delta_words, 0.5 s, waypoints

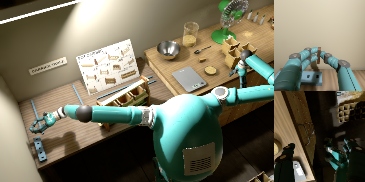R 646 1286 1193, 1 100 -1, 33 -2 -95, 126, tips 0 -76 146, 12 74 147, -12 74 147. L -660 1303 852, -88 16 -45, -46 0 89, 1, tips 0 9 144, 12 -10 146, -12 -10 146. Base. Camera 1443, -2 75 66, 100 2 0

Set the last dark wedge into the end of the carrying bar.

R right 0 tipaway 0t500500500i500500500m500499500 L right 3 up 1 away 7 tipaway 0 close 1t500473482i500522488m500524487 B499503502
